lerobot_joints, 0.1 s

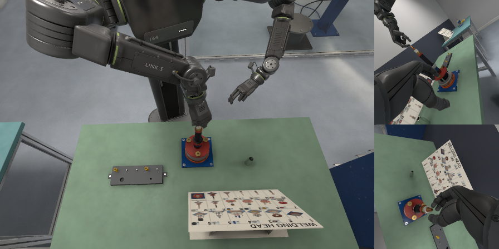R joints 120 17 -126 109 93 -53 78, 451 -15 369, -34 -6 -94, 92 17 -35, 15, tips 13 26 104, 20 53 105, 5 53 105, -9 34 55, -18 33 50. L joints 15 78 -56 111 142 -32 -103, 343 227 201, 10 -37 -93, -24 89 -38, 59, tips 13 -4 104, 20 -75 105, 5 -75 105, -8 -34 56, -18 -33 50. Torso joints 857. Base. Camera 741 -161 936, -44 15 -89, 37 93 -2
{"right_j1.pos": 120.1, "right_j2.pos": 16.6, "right_j3.pos": -125.8, "right_j4.pos": 109.5, "right_j5.pos": 92.9, "right_j6.pos": -53.0, "right_j7.pos": 77.9, "right_grip.pos": 18, "right_thumb_x.pos": 12.6, "right_thumb_y.pos": 25.6, "right_thumb_z.pos": 104.4, "right_index_x.pos": 20.2, "right_index_y.pos": 52.6, "right_index_z.pos": 105.1, "right_middle_x.pos": 5.2, "right_middle_y.pos": 53.1, "right_middle_z.pos": 105.5, "right_ring_x.pos": -8.6, "right_ring_y.pos": 33.6, "right_ring_z.pos": 55.4, "right_little_x.pos": -18.1, "right_little_y.pos": 32.7, "right_little_z.pos": 49.7, "left_j1.pos": 14.6, "left_j2.pos": 77.9, "left_j3.pos": -56.4, "left_j4.pos": 111.1, "left_j5.pos": 142.4, "left_j6.pos": -32.1, "left_j7.pos": -102.7, "left_grip.pos": 73, "left_thumb_x.pos": 12.7, "left_thumb_y.pos": -3.7, "left_thumb_z.pos": 104.5, "left_index_x.pos": 19.8, "left_index_y.pos": -75.0, "left_index_z.pos": 105.5, "left_middle_x.pos": 5.3, "left_middle_y.pos": -74.5, "left_middle_z.pos": 105.1, "left_ring_x.pos": -8.0, "left_ring_y.pos": -33.7, "left_ring_z.pos": 55.5, "left_little_x.pos": -18.2, "left_little_y.pos": -32.7, "left_little_z.pos": 50.4, "t1.pos": 857.1, "forward.pos": 0.0, "left.pos": 0.0, "turn_left.pos": 0.0}

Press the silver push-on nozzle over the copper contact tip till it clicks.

{"right_j1.pos": 120.2, "right_j2.pos": 16.6, "right_j3.pos": -125.7, "right_j4.pos": 109.4, "right_j5.pos": 93.2, "right_j6.pos": -53.1, "right_j7.pos": 77.7, "right_grip.pos": 18, "right_thumb_x.pos": 13.0, "right_thumb_y.pos": 24.8, "right_thumb_z.pos": 104.0, "right_index_x.pos": 20.3, "right_index_y.pos": 52.5, "right_index_z.pos": 105.1, "right_middle_x.pos": 5.7, "right_middle_y.pos": 53.7, "right_middle_z.pos": 105.5, "right_ring_x.pos": -8.7, "right_ring_y.pos": 34.3, "right_ring_z.pos": 54.8, "right_little_x.pos": -17.1, "right_little_y.pos": 32.5, "right_little_z.pos": 49.3, "left_j1.pos": 14.7, "left_j2.pos": 77.9, "left_j3.pos": -56.5, "left_j4.pos": 111.1, "left_j5.pos": 142.4, "left_j6.pos": -32.0, "left_j7.pos": -102.7, "left_grip.pos": 72, "left_thumb_x.pos": 13.1, "left_thumb_y.pos": -3.3, "left_thumb_z.pos": 104.3, "left_index_x.pos": 19.8, "left_index_y.pos": -74.9, "left_index_z.pos": 105.5, "left_middle_x.pos": 4.7, "left_middle_y.pos": -74.2, "left_middle_z.pos": 104.7, "left_ring_x.pos": -8.0, "left_ring_y.pos": -33.7, "left_ring_z.pos": 55.6, "left_little_x.pos": -18.1, "left_little_y.pos": -32.7, "left_little_z.pos": 50.5, "t1.pos": 857.1, "forward.pos": 0.2, "left.pos": 0.1, "turn_left.pos": 0.0}
